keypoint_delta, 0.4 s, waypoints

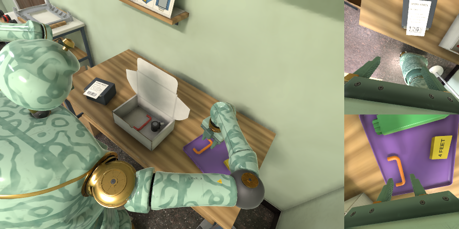R 242 706 437, 0 100 0, 61 0 -79, 45. L -419 568 612, 0 100 0, 87 0 -49, 110. Base. Camera 779, 8 77 64, 99 -11 0

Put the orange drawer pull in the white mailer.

R502556503506499492492499510 L500500500 B500500500
